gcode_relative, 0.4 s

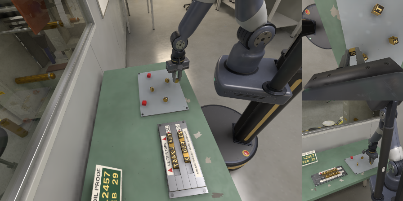R 376 119 59, 1 0 -100, 84 54 1, 20. Base. Camera 280 733 594, 27 -60 -75, -95 -30 -10

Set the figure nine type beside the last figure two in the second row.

G91 G1 X-24.5 Y82.4 Z6.4 A0.1 B0.3 C-1.9 S0.0
